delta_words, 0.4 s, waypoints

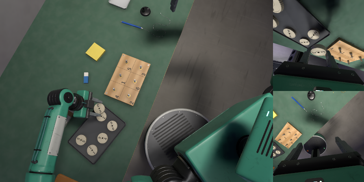R 187 644 500, 0 100 0, 84 0 55, 110. L -175 878 117, 50 87 -5, 8 1 100, 49. Camera 978, 0 98 22, 100 0 0

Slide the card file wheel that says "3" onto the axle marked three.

R right 1 tipaway 0 L right 88 away 139 cw 10 close 10
